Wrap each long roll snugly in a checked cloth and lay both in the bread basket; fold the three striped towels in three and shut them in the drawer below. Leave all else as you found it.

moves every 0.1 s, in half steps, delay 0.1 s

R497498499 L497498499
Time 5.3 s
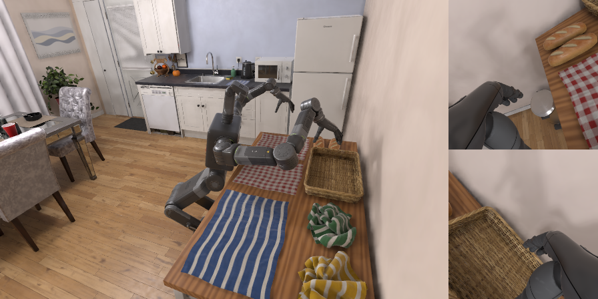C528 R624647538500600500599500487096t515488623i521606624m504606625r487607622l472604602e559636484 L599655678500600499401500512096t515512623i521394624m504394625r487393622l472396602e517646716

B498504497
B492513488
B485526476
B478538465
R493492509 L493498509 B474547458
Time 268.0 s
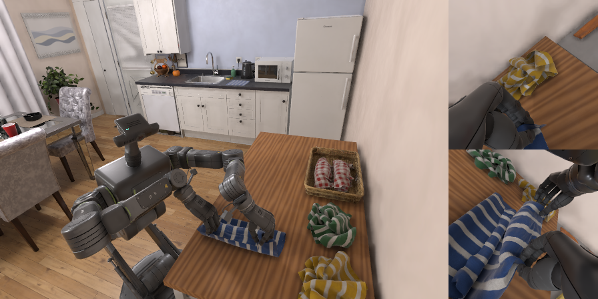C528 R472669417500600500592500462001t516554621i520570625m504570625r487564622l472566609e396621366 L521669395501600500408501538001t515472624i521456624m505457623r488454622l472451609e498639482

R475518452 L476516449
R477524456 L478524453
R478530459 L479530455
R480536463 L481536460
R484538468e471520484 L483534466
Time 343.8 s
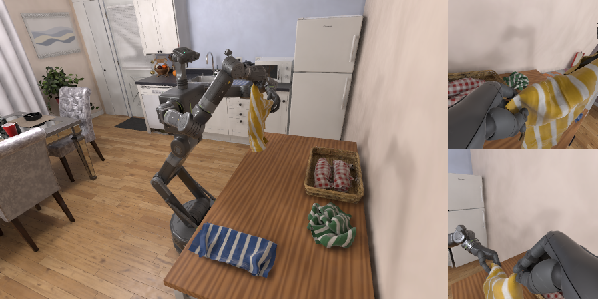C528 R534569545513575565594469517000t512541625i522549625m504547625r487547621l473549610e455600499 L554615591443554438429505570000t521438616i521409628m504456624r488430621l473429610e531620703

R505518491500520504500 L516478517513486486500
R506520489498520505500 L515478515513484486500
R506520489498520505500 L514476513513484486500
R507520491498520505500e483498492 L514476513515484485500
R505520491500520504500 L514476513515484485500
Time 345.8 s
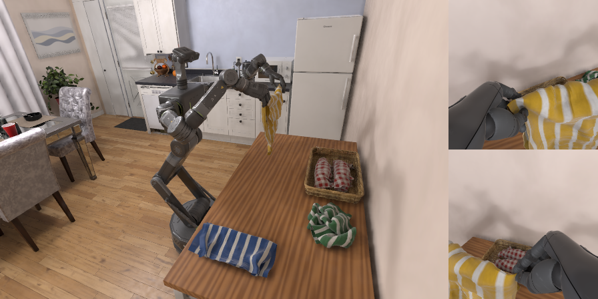C528 R542587535535580548591483463000t513541625i522549625m504547625r487547621l473549610e446602494 L568596600498589455409517537000t521438616i521409628m504456624r488430621l473429610e531594700

hold
hold
hold
hold
hold
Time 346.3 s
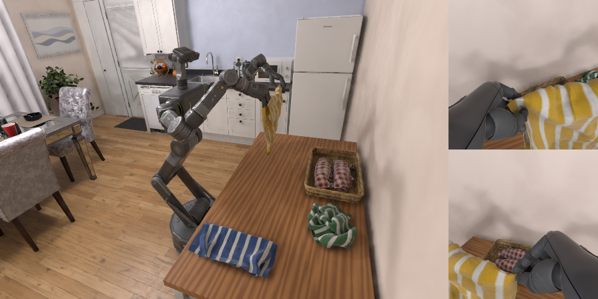C528 R542587535535580548591483463000t513541625i522549625m504547625r487547621l473549610e446602494 L568596600498589455409517538000t521438616i521409628m504456624r488430621l473429610e531594700

hold
hold
hold
hold
hold
hold
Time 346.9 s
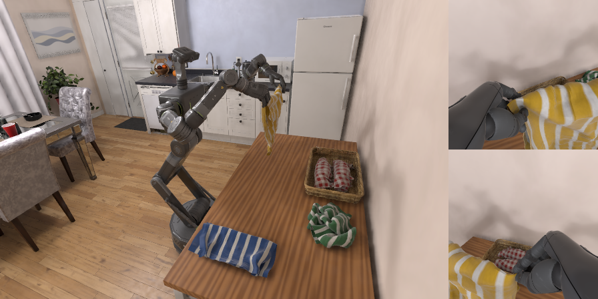C528 R542587535535580548591483463000t513541625i522549625m504547625r487547621l473549610e446602494 L568596600498589455409517538000t521438616i521409628m504456624r488430621l473429610e531594700

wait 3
R482506508 L482506508
R465514515e471504488 L465516515
R448522520 L450526521
R443526524 L444530522
R445532524 L444534522
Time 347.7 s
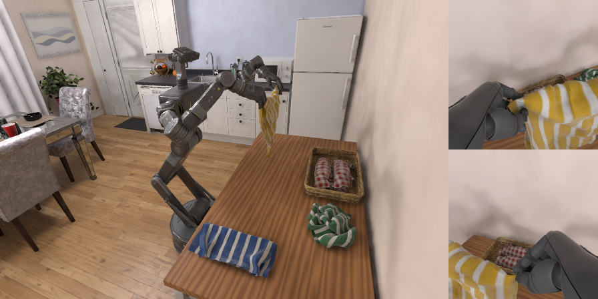C528 R535591538535580548591483462000t513541625i522549625m504547625r487547621l473549610e439604491 L562600603499589455409517537000t521438616i521409628m504456624r488430621l473429610e529596706

R452534520 L451536519
R459532515 L460536517
R465532515 L465534515
R471532513 L469532513
R474532511 L474532511
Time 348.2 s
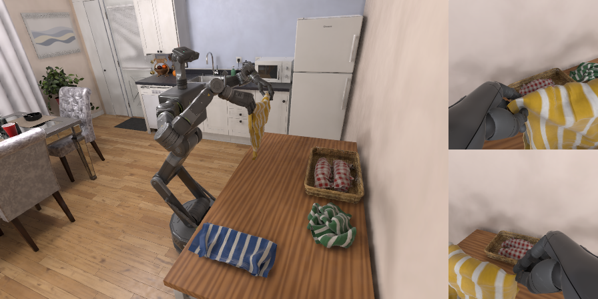C528 R524599542535580548591483462000t513541625i522549625m504547625r487547621l473549610e430608489 L551609607499589455409517537000t521438616i521409628m504456624r488430621l473429610e526600713

R478530509 L478534509
R482530508 L483534507
R487530505 L487532505
R490532502 L491532504
R494532502 L493532503
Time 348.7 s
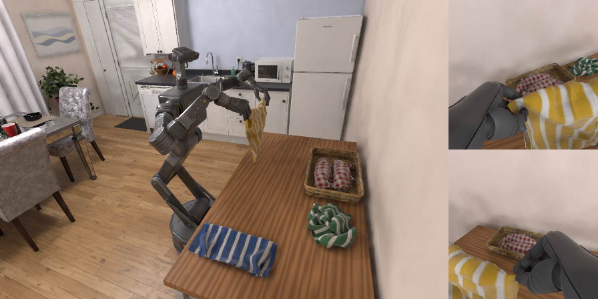C528 R520607544535580548591483463000t513541625i522549625m504547625r487547621l473549610e424612488 L547618609498589455409517537000t521438616i521409628m504456624r488430621l473429610e525604716

R496532502 L496532502
R506532498 L504532498
R515530494 L513532495e500506500
R528532490 L525530492e503506492
R536530487e514510503 L534530488
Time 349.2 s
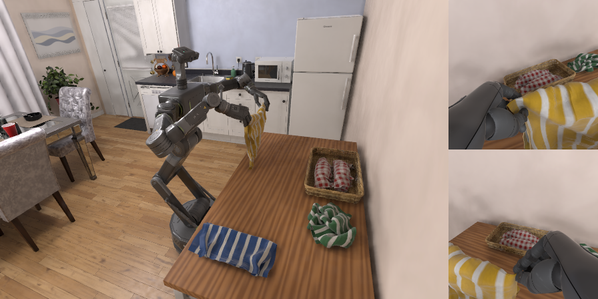C528 R522616543535580548591483463000t513541625i522549625m504547625r487547621l473549610e424615488 L548627608498589455409517538000t521438616i521409628m504456624r488430621l473429610e524607716

R539530484 L537530484
R539528484 L535528485
R536526487 L533524486
R535524485 L534524488
R535522485 L534522488
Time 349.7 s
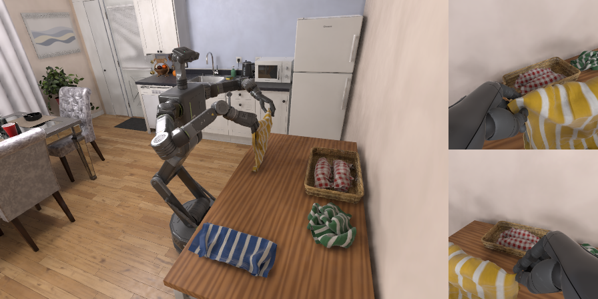C528 R531623539535580548591483463000t513541625i522549625m504547625r487547621l473549610e428618489 L557634604498589455409517538000t521438616i521409628m504456624r488430621l473429610e527610713

R535522485 L536522487
R538520486 L535522485
R538522486 L535522485
R535522485 L533522486
R533522486 L534522488
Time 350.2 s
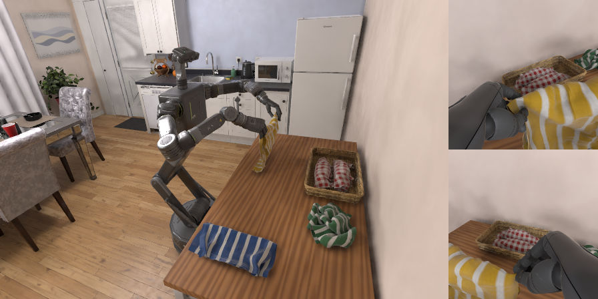C528 R541630535535581548591483463000t513541625i522549625m504547625r487547621l473549610e434621491 L566640600498589455409517538000t521438616i521409628m504456624r488430621l473429610e529614708

R531522487 L532522488
R531526487 L531526487
R531528487 L531526487
R530528489 L531528487e507506482
R530528489 L530528489
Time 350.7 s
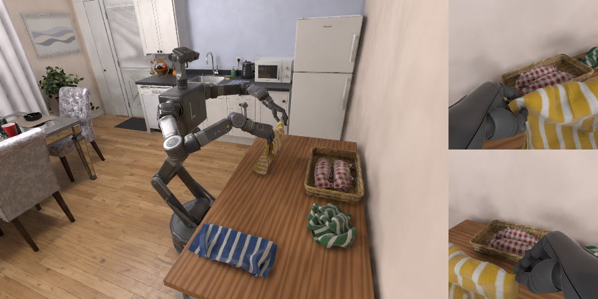C528 R550637532535580548591483463000t513541625i522549625m504547625r487547621l473549610e439625493 L575647597498589455409517538000t521438616i521409628m504456624r488430621l473429610e531617703

R528528490 L528528488
R528530488e518506507 L528530490
R528530488 L530530489
R528530488 L529530487
R528532488 L528530488
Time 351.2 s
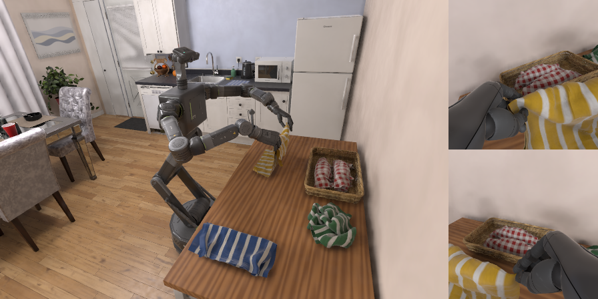C528 R557644528535580548591483463000t513541625i522549625m504547625r487547621l473549610e444627495 L583655594498589455409517538000t521438616i521409628m504456624r488430621l473429610e532620698

R528534488 L528534488
R526534489 L528534490
R525532492 L524532490
R520530491 L521528493
R515524494 L517522493
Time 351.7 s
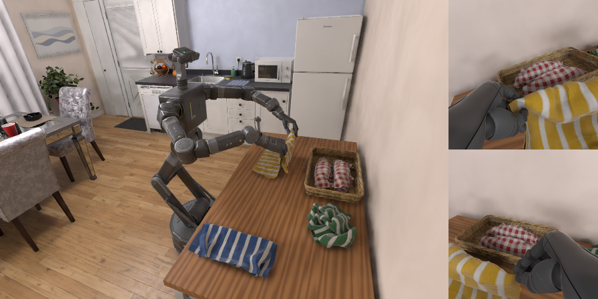C528 R565653526535580548591483463000t513541625i522549625m504547625r487547621l473549610e449631498 L590664591498589455409517538000t521438616i521409628m504456624r488430621l473429610e533624693

R509516496 L512516497
R504508498 L506508498
hold
hold
R498496501
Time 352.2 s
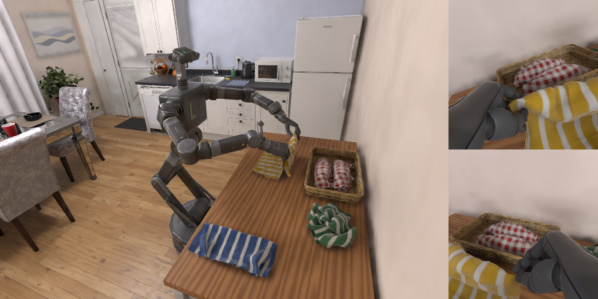C528 R567657525535580548591483463000t513541625i522549625m504547625r487547621l473549610e450632499 L593667590498589455409517538000t521438616i521409628m504456624r488430621l473429610e534625691

hold
hold
hold
R501496502
hold
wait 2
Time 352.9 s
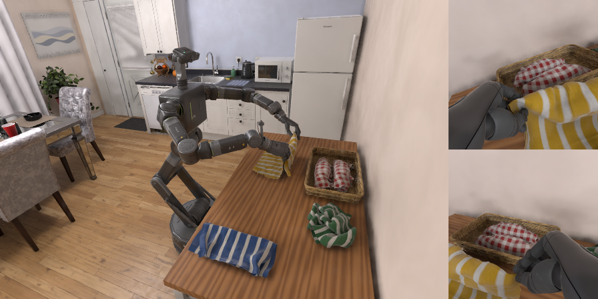C528 R567656525535580548591483463000t513541625i522549625m504547625r487547621l473549610e450632499 L593667590498589455409517537000t521438616i521409628m504456624r488430621l473429610e534625691

hold
R485504506498500496500 L489504505498500496500
R472512512498500494500 L478510509498500494500e494506518
R457522516497500493500 L467518514497500493500
R450526521496500491500 L461520516496500491500
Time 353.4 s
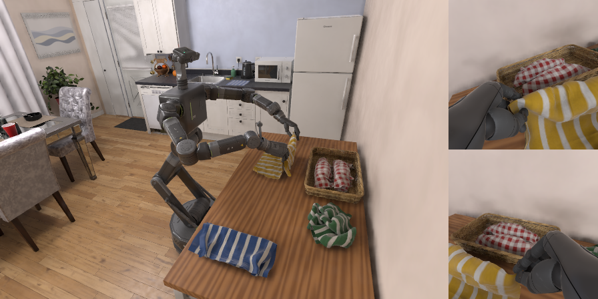C528 R564658526537580547591480463000t513541625i522549625m504547625r487547621l473549610e445634498 L590669591501589454409520537000t521438616i521409628m504456624r488430621l473429610e532626694

R448530522493500490500 L460528517497498488500
R451532523489502489500 L461530515498498486500
R451536523484504487500 L462532514498498481500
R452536525481504486500 L464532513500498478500
R453538522479506487500 L464534513501496478500
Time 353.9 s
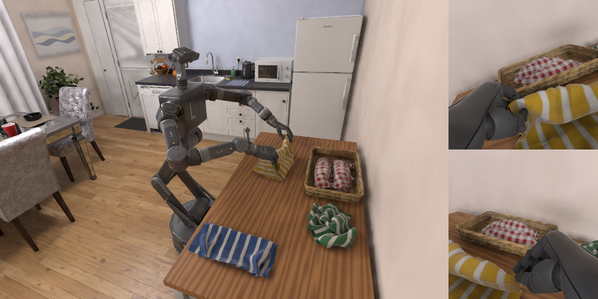C528 R552667531545580539588468464000t513541625i522549625m504547625r487547621l473549610e433642496 L581676595513587453412532536000t521438616i521409628m504456624r488430621l473429610e527636701

R455538521477506488500 L465534510503496477500
R455538521479506487500e457546516 L466534512503496477500
R455538521479506487500e457546521 L466532512501496478500
R457540521482506488500e454548524 L466528512500496480500
R457542521485506489500e455548528 L464526513499496483500
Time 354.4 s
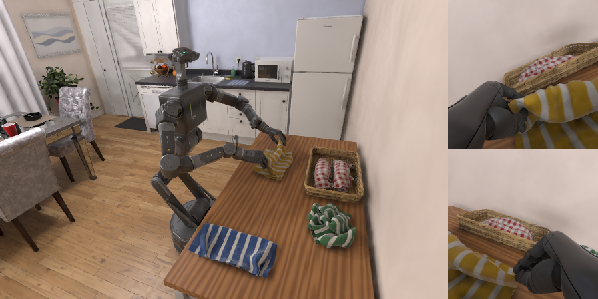C528 R541677535556580522581453466000t513541625i522549625m504547625r487547621l473549610e421654501 L574685598531584455418547533000t521437616i521409628m504456624r488430621l473429610e520648704

R458544520486506488500 L464526513499496483500
R458542520486506488500 L464524513500496485500e475528508
R462540518487504490500 L468520512500496485500e479522507
R465536515488504492500 L470518511501496487500
R472530512491504493500 L475516508500498489500
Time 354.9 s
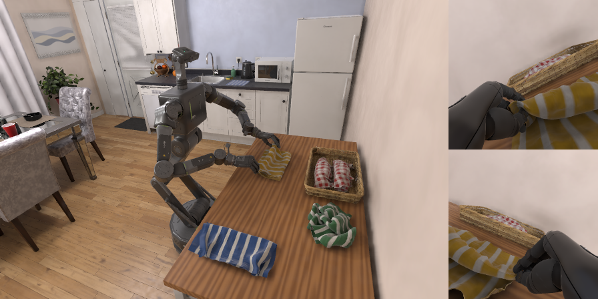C528 R532687539563577510575442469000t512541625i522549625m504547625r487547621l473549610e410665509 L566690601543579457425558530000t521437616i521409628m504456624r488430621l473429610e513655707

R478522509493504494500 L483508505499498492500
R488512507 L491504504
hold
R500500500
hold
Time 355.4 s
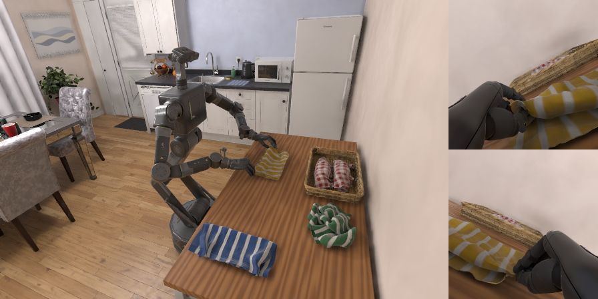C528 R528691541566575506573438470000t512541625i522549625m504547625r487547621l473549610e407668513 L563692602547577457427562529000t521437616i521409628m504456624r488430621l473429610e511657707

hold
L501498502502500499500
hold
R502500499
hold
hold
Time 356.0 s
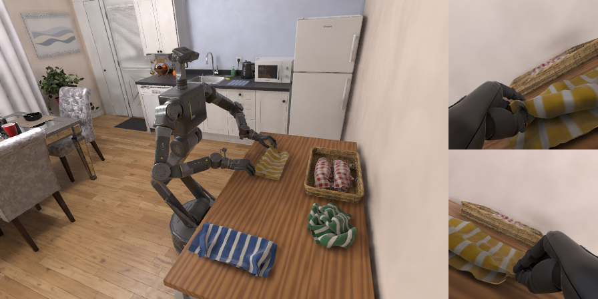C528 R528692541566575506573438470000t512541625i522549625m504547625r487547621l473549610e407668513 L563692602548577457427562530000t521437616i521409628m504456624r488430621l473429610e512657707

hold
hold
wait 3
R498502501 L496496506503498503500
R496502500498500501500 L494496511507498506500
R494504501 L493494514508496508500
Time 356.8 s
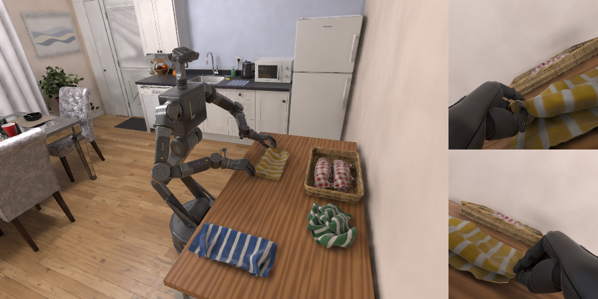C528 R528692541566575506573438470000t512541625i522549625m504547625r487547621l473549610e406668513 L563692603547579459426560530000t521437616i521409628m504456624r488430621l473429610e512656708

R494502501 L492494512508496508500
L495496509
hold
R500500500 L501498502
hold
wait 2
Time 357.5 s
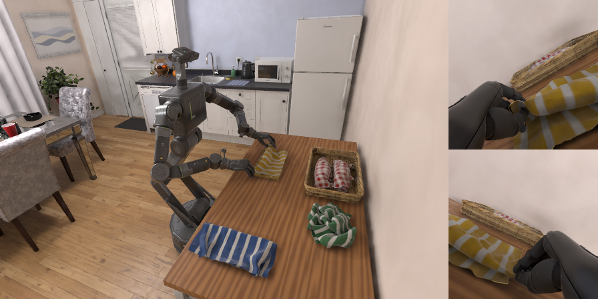C528 R527693541566575505573438470000t512541625i522549625m504547625r487547621l473549610e406669513 L562692605545581463423556531000t521437616i521409628m504456624r488430621l473429610e513655709

hold
hold
L502498499
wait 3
Lt497501501i500501501
Rt504515494i498494497m500500498r500504501l499505500 Lt496510504i500506501m500496501
Rt503499498i499506500m500510500r500511501l498514501 Lt495526507i500515500m500487501l500499500
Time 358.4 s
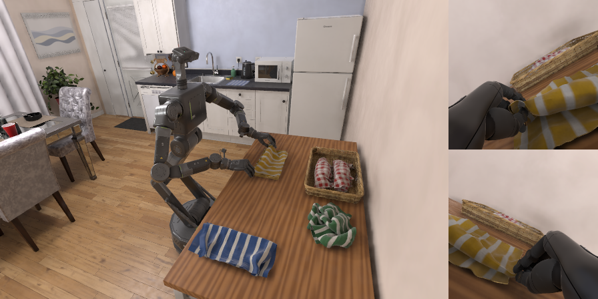C528 R527693541566575505573438470000t512541625i522549625m504547625r487547621l473549610e406669513 L562692605545581463423556531000t521438617i521409628m504456623r488430621l473429610e513655708

Rt503489500i499514501m499515500r500515500l499519501 Lt495532507i500517498m500476502r500499500
Rt504487500i500516500m500511500r501511500l500513500 Lt495535505
Rt502487501i500513499m501509500r500509500l502506499 Lt497525502i500507498m500482501
Rt500495500i500505499m501505500 Lt499510501m500493500
Ri500501500 Lt500501500
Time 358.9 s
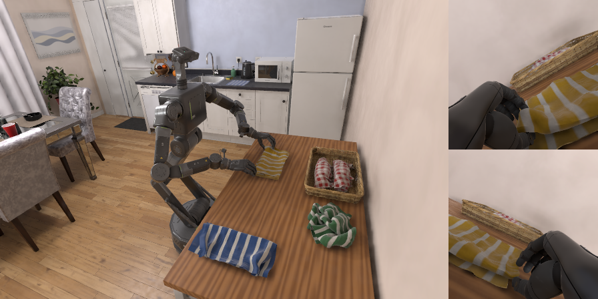C528 R527693541566575505573438470020t515528624i521566625m504562625r488564622l472567610e406669513 L562692605545581463423556531034t515478624i521428626m504430625r488429621l473428609e513655708

Ri500499500 Lm500501500
hold
Ri500499500 Lt500499500
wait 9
R492496497 L488500507
R483494492 L475502513
R477488486 L460502519
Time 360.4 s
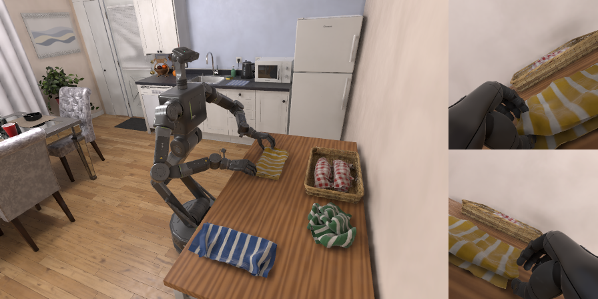C528 R526692540566575505573438470021t515528624i521565625m504565625r487565622l473567609e404668513 L560692606545581463423556531032t515476624i521429626m504430625r488429621l473428609e512655710

R472482486 L452500520
R471476482 L447496523e485496526
R471472482 L447492523501500502500
R480464484499502507500 L461486516504500505500
R492460491497504514500 L480480509508498508500
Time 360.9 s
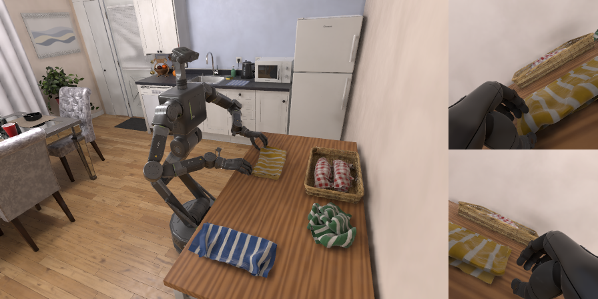C528 R519686536565576505574439470021t515528624i521565625m504565625r487565622l473567609e399661507 L548691611544582464423555532032t515476624i521429626m504430625r488429621l473428610e508654715

R501458497497506519500 L496470502509498511500
R504458500497508523500 L502462499510498513500
R506454504497508528500e557470471 L506450499513498514500
R507452506497506528500 L506442498513496514500
R508452503496506526500 L506438498513498514500
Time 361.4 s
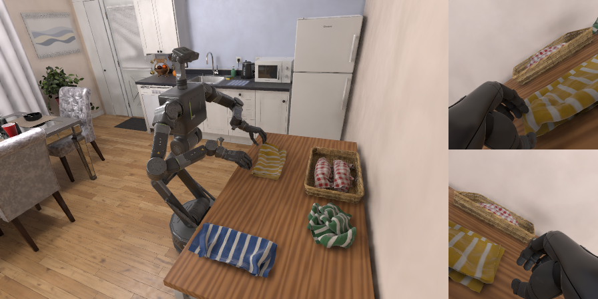C528 R519676536549587499582454467021t515528624i521565625m504565625r487565622l473567609e410653500 L548681611535589473417543534032t515476624i521429626m504430625r488429621l473428609e514649713

R508456503497506523500 L504440498510498513500e533466481
R509462505497504519500 L504446498508498509500
R506472504497504514500 L504456498507498506500
R503482503 L502474499504500505500
hold
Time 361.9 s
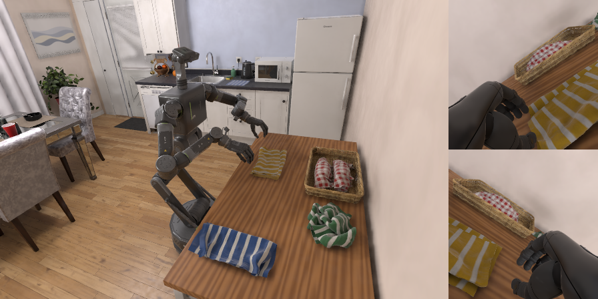C528 R521668536535593495587465464021t515528624i521565625m504565625r487565622l473567609e422651499 L548670611528594479413534536032t515476624i521430626m504430625r488429621l473428610e520643709

hold
R500498500500500500500
L501498502
hold
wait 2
B497497500
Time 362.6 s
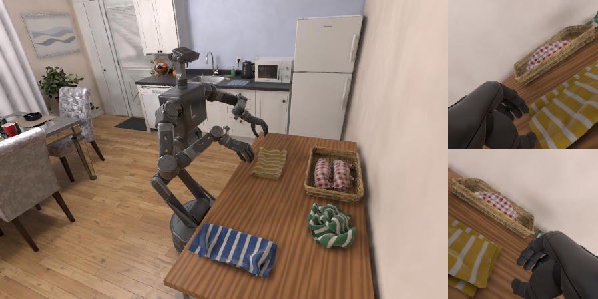C528 R521668536535594495587466464021t515528624i521565625m504565625r487565622l473567609e422651499 L548669611528594479413534536032t515476624i521430626m504430625r488429621l473428609e520643709

B492491500
R496498500 B485485500
B479479500
B473473500
B468468500
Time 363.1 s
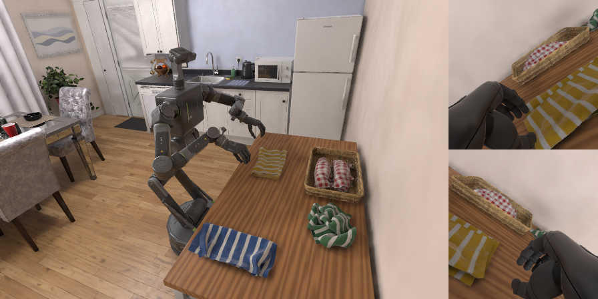C528 R512668532535594495587466464021t515528624i521565625m504565625r487565622l473567609e410651494 L539670608528594479413534536032t515476624i521430626m504430625r488429621l473428609e509643704

B464463500
B461459500
B457456500
B454454500
B452452500
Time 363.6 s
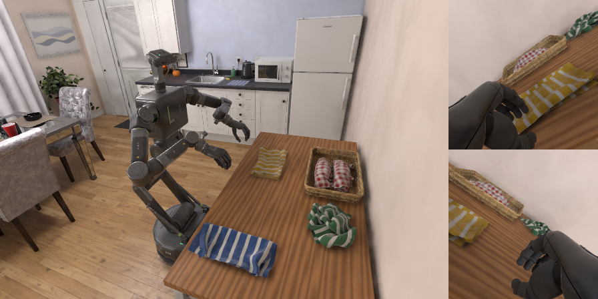C528 R484668520535594495587466464021t515528624i521565625m504565625r487565622l473567609e381651482 L512670596528594479413534536032t515476624i521430626m504430625r488429621l473428609e479643692

L496496500 B452450500
B451449500
B451450500
B452451500
B454453500
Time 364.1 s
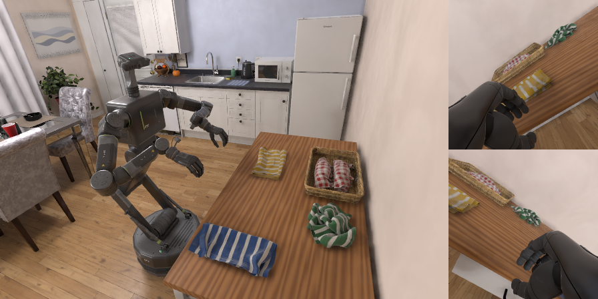C528 R449668505535593495587466464021t515528624i521565625m504565625r487565622l473567609e346651467 L476669581528594479413534536032t515476624i521430626m504430625r488429621l473428609e445643677

B457456500
B460459500
B464463500
B468468500
B473473500
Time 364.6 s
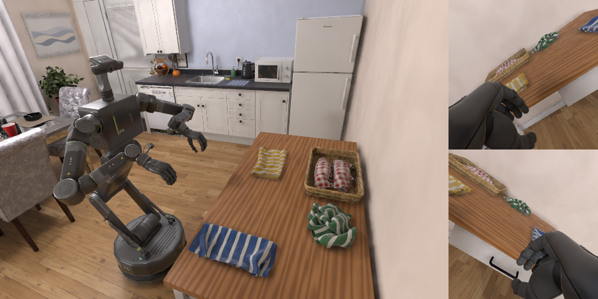C528 R419668493535593495587465464021t515528624i521565625m504565625r487565622l473567609e319651456 L447669568528594479413534536032t515476624i521430626m504430625r488429621l473428610e417643665

B478478500
B484484501
B490490500
hold
hold
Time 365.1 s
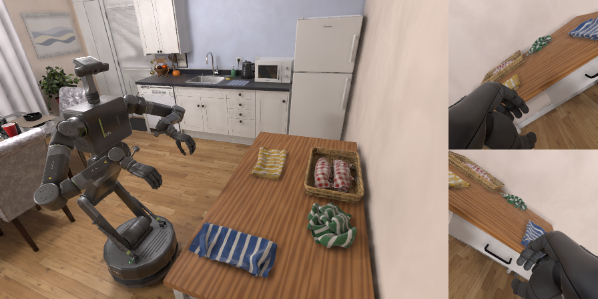C528 R407668488536593495587465464021t515528624i521565625m504565625r487565622l473567609e309652452 L434669563528594479413534536032t515476624i521430626m504430625r488429621l473428609e407643661

hold
hold
hold
hold
Rt504502501i500504501m500501501
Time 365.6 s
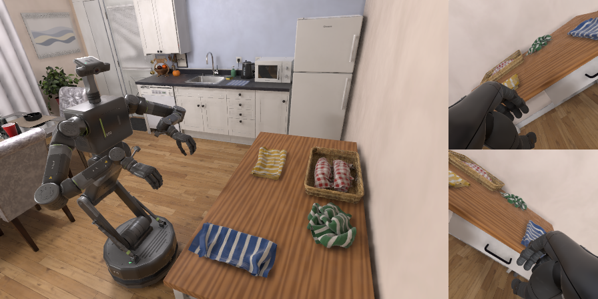C528 R408668488535593495587466464021t515528624i521565625m504565625r487565622l473567609e309651452 L435669564528594479413534536032t515476624i521430626m504430625r488429621l473428609e407643661

Rt528515497i501522501m500513504r500505501l499501500
Rt546533485i503552492m499545503r498526502l497508500
Rt545549468i505565478m500566492r497555494l492528496
Rt521556458i504550476m500568476r496565480l489545484
Rt496546463m501541477r497552473l490541480
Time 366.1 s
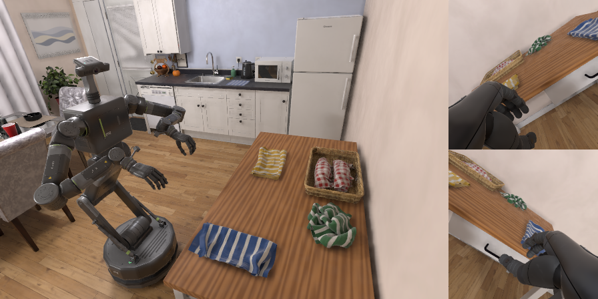C528 R408668488535594495587466464040t567567604i525625614m504620626r485606622l467585608e309651452 L435669564528594479413534536032t515476624i521430626m504430625r488429621l473428609e407643661

Rt486528478i501508492m501518486l496525483
Rt491510492i500500499l499510491
Rt497502499i499484509m500492506r500498501l500502497
Rt502497503i498461511m500467514r502479513l502492505
Rt506494504i497452503m500447509r503454515l505473510
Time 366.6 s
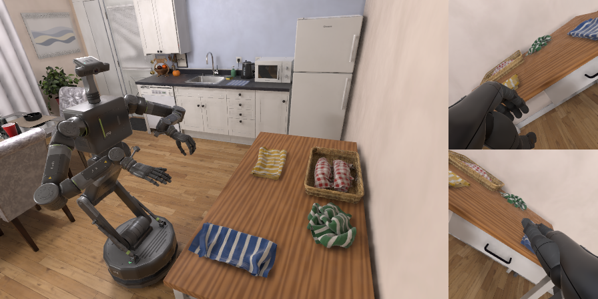C528 R408668488535593495587465464018t558603574i526629609m504643611r482642600l461619589e309651452 L435669563528594479413534536032t515476624i521430626m504430625r488429621l473428609e407643661

Ri498461494m500451499r504447505l506458505
Ri499481494m500471493r502459494l505464497
Rt503498500i500493496r501479493l503479494
Rt501498502i500497498m500495496r500492496l501492497
Rl501496498
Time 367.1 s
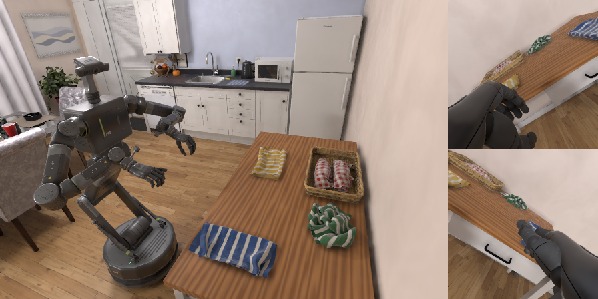C528 R408668488535593495587465464000t564597578i523581606m505587613r486580607l467572593e309651452 L435669563528594479413534536032t515476624i521430626m504430625r488429621l473428609e407643661

Rt502497503i500500502
Rt512478515i499506511m500502503r500501502l500499499
Rt506447533i499516518m500508508r501507509l501504506
Rt478419542i498522515m500513511r501517514l502517513
Rt443414529i499514508m499518510r501520512l503529512
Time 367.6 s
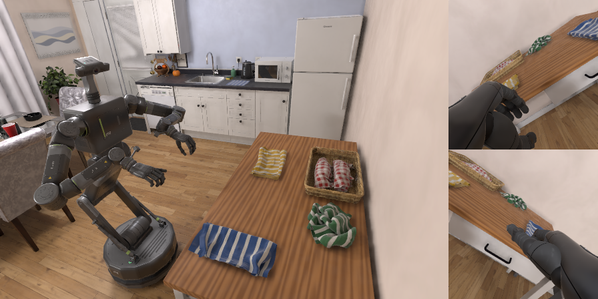C528 R408668488535593495587465464014t574562603i522593621m505590617r487584612l469572595e309651452 L435669564528594479413534536032t515476624i521430626m504430625r488429621l473428609e407643661

Rt451441512i499505502r501517507l502529503
Rt467469499i500502500l502514498
Rt487489497m500502501r500505500l501505498
Rr500503500
Ri500501500
